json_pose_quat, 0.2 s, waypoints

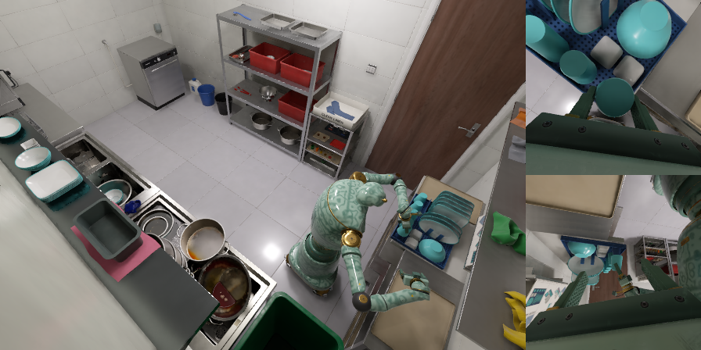R 456 -272 1042, 12 74 -66, -98 -1 -18, 94. L 490 106 932, 42 3 -91, 7 -100 0, 59. Base. Camera -202 -1011 2499, -19 62 -76, 95 30 1
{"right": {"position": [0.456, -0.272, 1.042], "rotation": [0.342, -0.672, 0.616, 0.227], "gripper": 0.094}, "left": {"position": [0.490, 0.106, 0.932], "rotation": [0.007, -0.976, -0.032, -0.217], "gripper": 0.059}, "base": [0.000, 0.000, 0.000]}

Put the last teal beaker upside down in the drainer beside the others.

{"right": {"rotation": [0.340, -0.674, 0.615, 0.226]}, "left": {"position": [0.490, 0.106, 0.888], "rotation": [0.006, -0.976, -0.032, -0.217], "gripper": 0.049}}
